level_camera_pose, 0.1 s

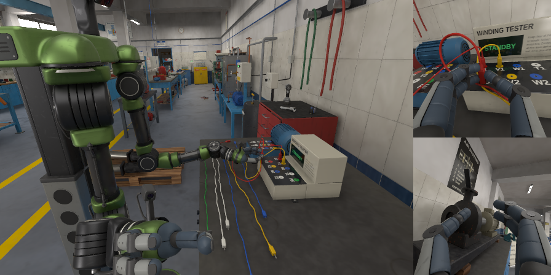R -36 191 172, 47 -58 -67, -88 -26 -40, 40, tips 0 -29 145, 12 28 147, -12 28 146. L 262 477 1003, 98 4 20, 18 21 -96, 6, tips 0 12 144, 12 -12 146, -12 -11 147. Base. Camera 1531, -1 35 94, 100 3 0
R491548293547442433412474460040t500500500i500500500m500500500 L565619501598504520518521404006t500500500i500500500m500500500 B500500500

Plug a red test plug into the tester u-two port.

R491548293547442433412474460041i500501500 L565619501598504520519521404000t500488495i500509496m500512495
